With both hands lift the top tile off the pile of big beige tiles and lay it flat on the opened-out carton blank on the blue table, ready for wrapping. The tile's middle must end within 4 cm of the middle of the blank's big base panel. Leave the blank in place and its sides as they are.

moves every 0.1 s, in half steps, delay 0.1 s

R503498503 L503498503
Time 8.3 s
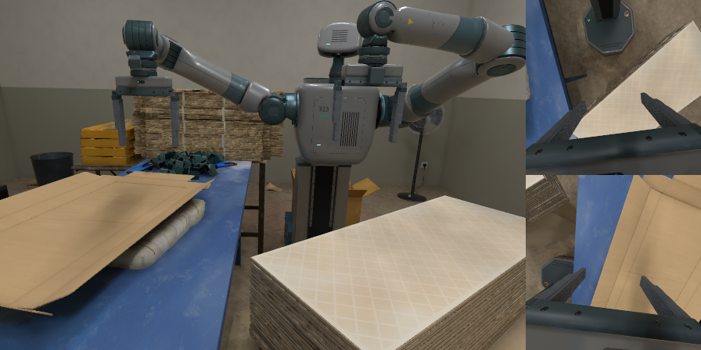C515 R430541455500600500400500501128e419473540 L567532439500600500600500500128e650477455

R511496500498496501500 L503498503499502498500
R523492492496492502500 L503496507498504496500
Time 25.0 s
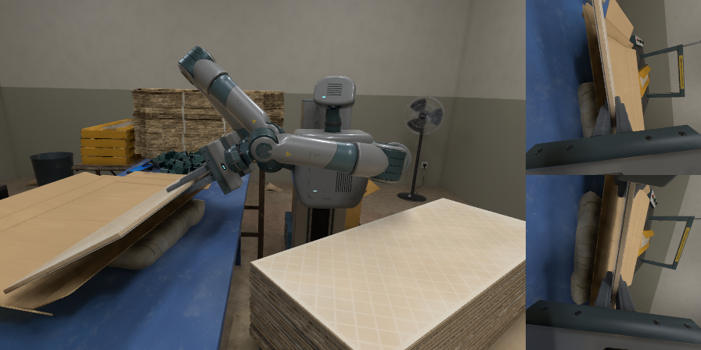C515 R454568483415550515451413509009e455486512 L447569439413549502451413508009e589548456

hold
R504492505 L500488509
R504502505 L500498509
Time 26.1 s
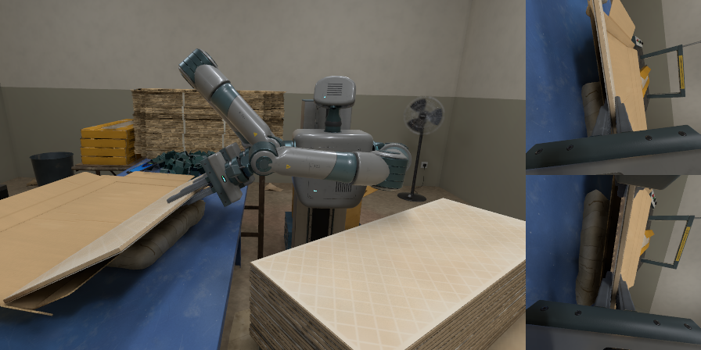C515 R454577483413548515453412509009e457489504 L447576440412547501453412509009e590553455

R503502503
hold
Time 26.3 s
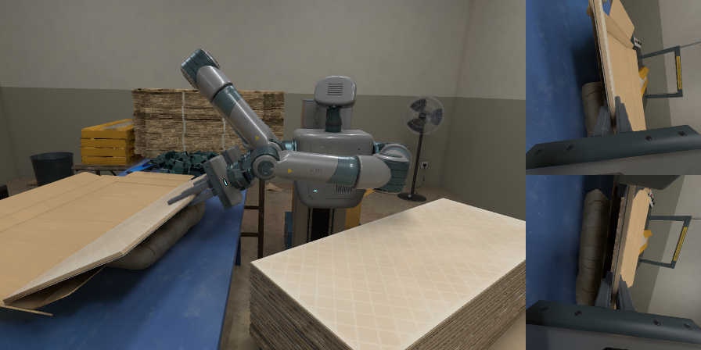C515 R454578483412546515455411509009e459489501 L447578440411545501455411509009e591555454

L499496507
hold
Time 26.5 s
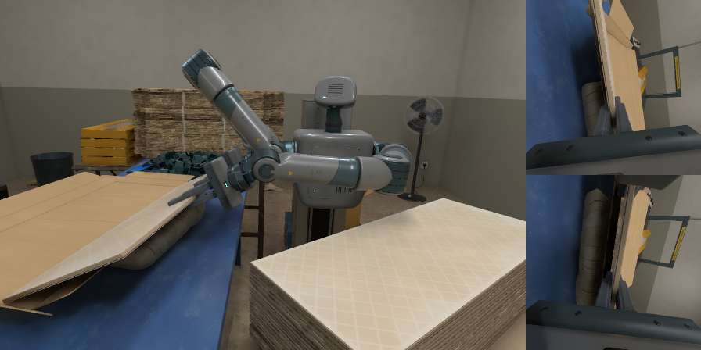C515 R455578483412545515456411509009e459490500 L447578439410544502456411509009e591555454

hold
L505490502500500500500
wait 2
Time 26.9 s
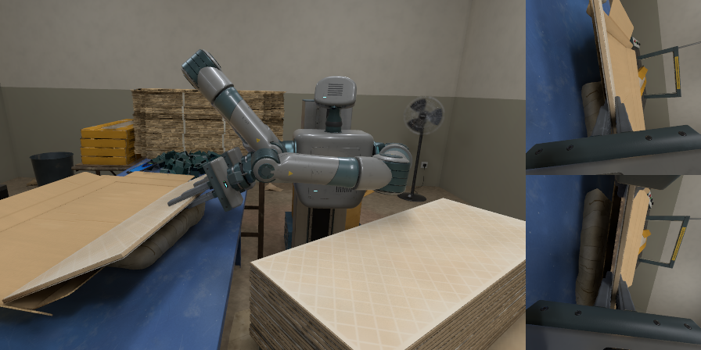C515 R454578483412545515456411509009e459490500 L447578440410544502456411509009e591555454

hold
L506488504
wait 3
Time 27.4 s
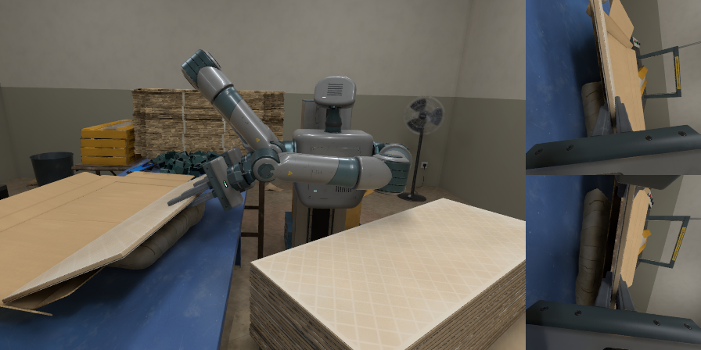C515 R454578483412545515456411509009e459489501 L447578440410544502456411509009e591555454

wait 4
L502492505501500502510
R504492505 L499500507501500502535
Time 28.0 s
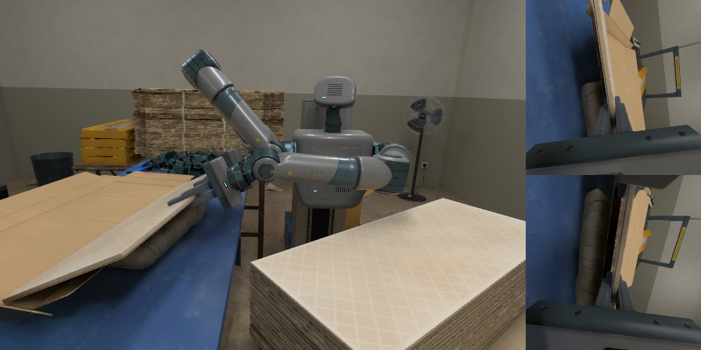C515 R454578483412545515456411509009e459489501 L447578440410544502456411509009e591555454

R502490504 L499506507
R497484503 L501506506500500500511
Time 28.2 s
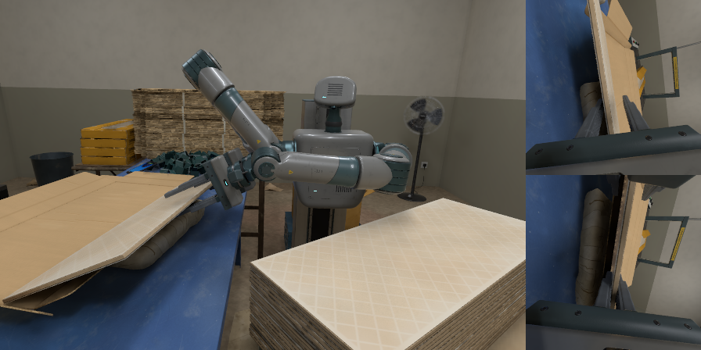C515 R454579483412544515457410509009e460490500 L447577440410543502457410508044e591555454

R477482508 L512490503
R453484512502504499500 L528476499
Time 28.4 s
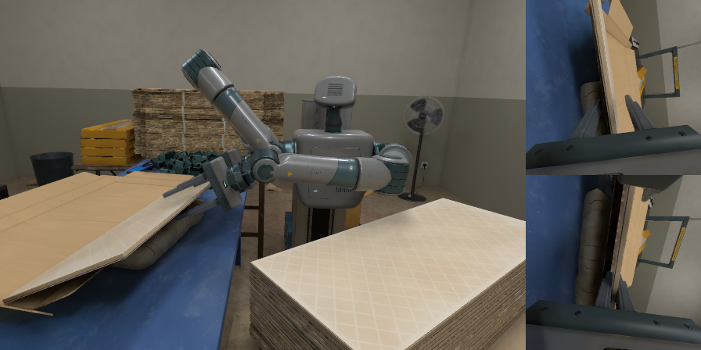C515 R454578483412545515456411508009e459490500 L446578440410543502457410508055e591556454

R423486519 L543466494
R402488526501512502500 L553458492
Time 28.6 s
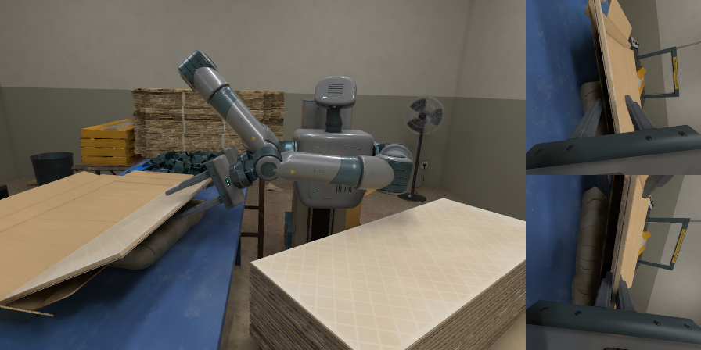C515 R450578484412545514455411507009e456490504 L449576440410543502457410508055e592555454

R390490529500514500500e429524586 L560454491
R388490530501518502500e441514585 L560452491500502500503
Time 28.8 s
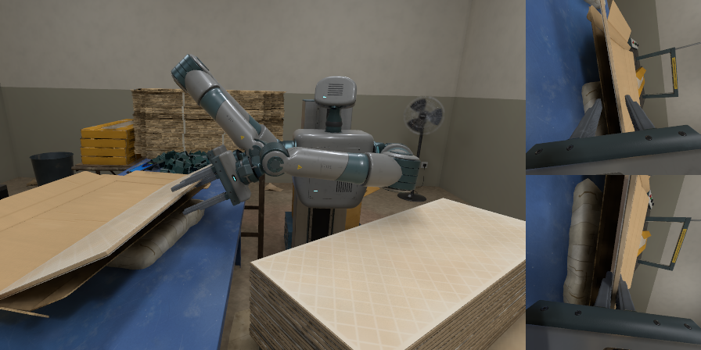C515 R441578485412545515455411507009e449492510 L453572439410543501457410508055e596553452

R391488531e470494581 L561454490
R393486530e471498583 L561458490
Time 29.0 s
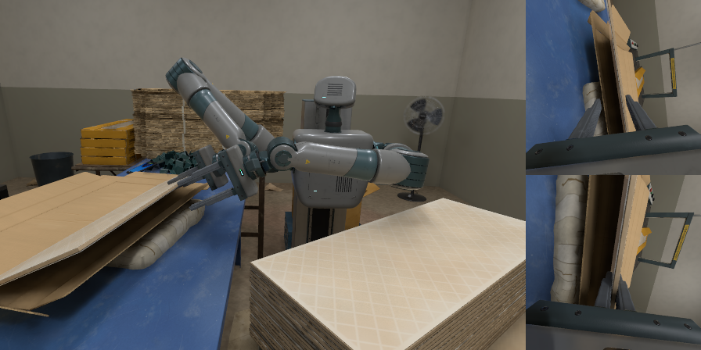C515 R431578487412545517456411509009e442494518 L458569438410543502457410508058e601551451

R391484531e468506586 L560446482e546478491
R389486532e461518585 L557432475
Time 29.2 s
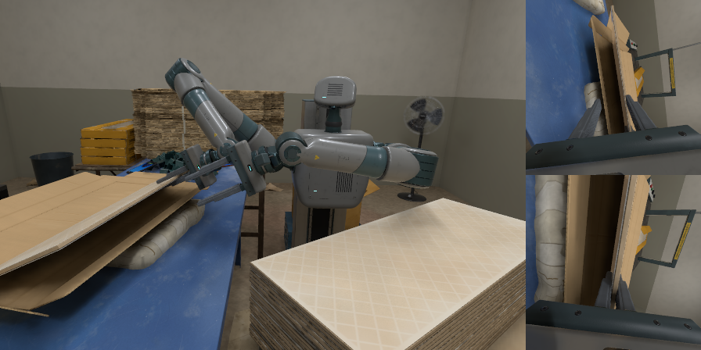C515 R419578490413545518455411508009e437495530 L464564436410543502457410509058e608549449

R387492531499506503500e467520578 L553416466
R388486530 L553408461
